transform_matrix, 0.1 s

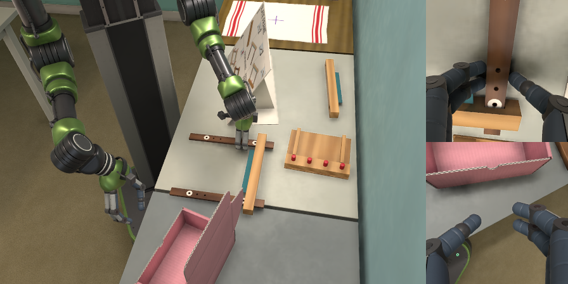R 477 -137 133, 49 10 -87, 56 -79 22, 38, tips 0 -28 145, 12 27 146, -12 27 146. L 275 265 18, 3 -3 -100, -83 56 -4, 27, tips 0 23 145, 12 -21 147, -12 -21 147. Base. Camera 1054 -60 1008, -63 17 -76, 34 94 -6
right matrix: 0.664 0.564 0.491 0.477 0.598 -0.794 0.104 -0.137 0.448 0.225 -0.865 0.133; gripper: 0.038; thumb: 0.000 -0.028 0.145; index: 0.012 0.027 0.146; middle: -0.012 0.027 0.146
left matrix: -0.556 -0.830 0.035 0.275 -0.831 0.556 -0.028 0.265 0.004 -0.044 -0.999 0.018; gripper: 0.027; thumb: 0.000 0.023 0.145; index: 0.012 -0.021 0.147; middle: -0.012 -0.021 0.147
base: 0.000 0.000 0.000

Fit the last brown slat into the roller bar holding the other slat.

right index: 0.012 0.027 0.147; middle: -0.012 0.027 0.147
left matrix: -0.556 -0.830 0.035 0.275 -0.831 0.555 -0.027 0.264 0.004 -0.044 -0.999 0.018; gripper: 0.038; thumb: 0.000 0.028 0.145; index: 0.012 -0.027 0.147; middle: -0.012 -0.027 0.147
